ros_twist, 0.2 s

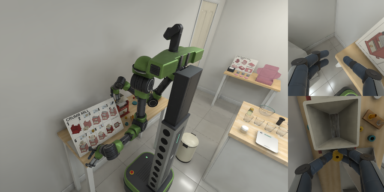R 458 118 172, 0 0 -100, -100 0 0, 13, tips 0 -15 144, 12 13 145, -12 17 146. L 170 592 46, 41 50 -77, 78 -63 0, 32, tips 0 25 145, 12 -24 146, -12 -24 147. Base. Camera -421 886 981, 49 -69 -53, -76 -64 11

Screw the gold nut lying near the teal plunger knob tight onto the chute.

right_twist: {linear: {x: 0.002, y: -0.001, z: -0.002}, angular: {x: 0.00, y: -0.03, z: -1.33}}
right_gripper: {position: 0.000}
right_thumb: {thumb_x: 0.000, thumb_y: 0.021, thumb_z: -0.013}
right_index: {index_x: 0.000, index_y: -0.016, index_z: -0.003}
right_middle: {middle_x: 0.000, middle_y: -0.019, middle_z: -0.008}
left_twist: {linear: {x: 0.000, y: 0.000, z: 0.000}, angular: {x: 0.00, y: 0.00, z: 0.00}}
left_gripper: {position: 0.032}
left_thumb: {thumb_x: 0.000, thumb_y: 0.000, thumb_z: 0.000}
left_index: {index_x: 0.000, index_y: 0.000, index_z: 0.000}
left_middle: {middle_x: 0.000, middle_y: 0.000, middle_z: 0.000}
cmd_vel: {linear: {x: 0.000, y: 0.000}, angular: {z: 0.00}}
